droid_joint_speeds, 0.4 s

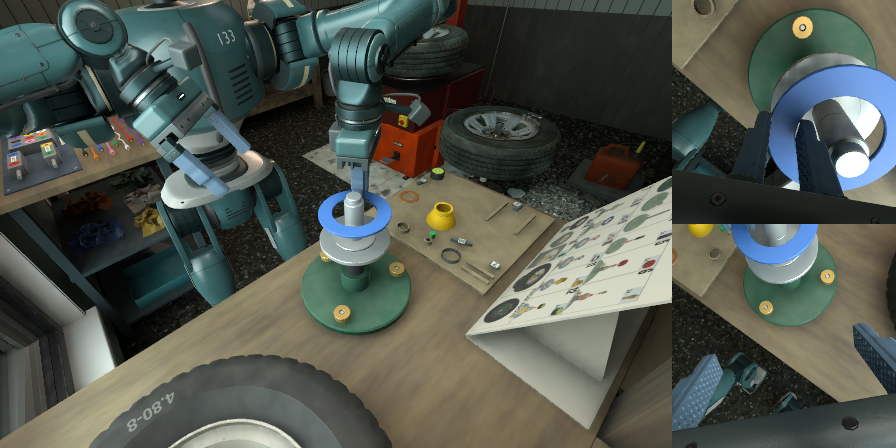R joints 101 45 -77 140 -92 74 -132, 327 -50 291, 33 43 -84, 78 -63 -1, 110. L joints 109 36 -104 108 -76 84 -73, 423 125 214, 0 1 -100, 62 -79 -1, 22. Torso joints 435. Base. Camera 767 -158 526, -63 41 -66, 59 80 -6

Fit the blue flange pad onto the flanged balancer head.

[0.00, 0.00, 0.00, 0.00, 0.01, 0.00, 0.00, 0.00, -0.14, -0.02, -0.16, 0.03, -0.18, -0.21, 0.04, 0.83, -0.002, 0.000, 0.000, 0.000]
